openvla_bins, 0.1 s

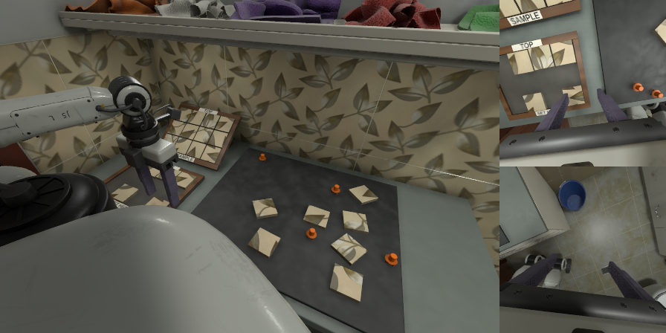R 477 305 23, 0 79 62, 56 51 -65, 128. L -223 73 574, -1 78 62, 88 30 -36, 70. Base. Head 56 38. Camera 474, 0 -79 -62

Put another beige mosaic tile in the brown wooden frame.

128 128 128 128 128 128 255 145 132 123 128 129 129 140 128 128 128 128 128
